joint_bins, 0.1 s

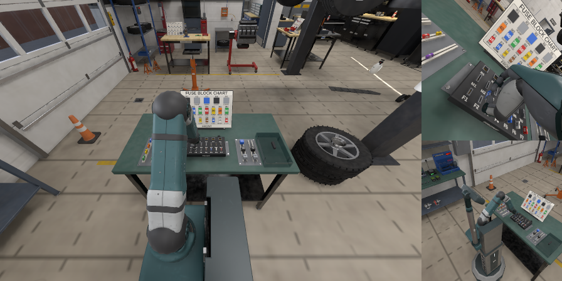R joints 93 37 116 -10 0, 45 -542 87, 0 0 -100, -5 -100 0, 6, tips 18 32 107, 18 61 108, 6 44 63. Torso joints 745. Base. Head -90 47. Camera -59 93 817, 0 -69 -73, -100 0 0

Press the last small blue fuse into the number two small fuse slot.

128 130 127 127 128 0 128 128 128 128 128 128 128 128 128 128 128 128 128 128 128
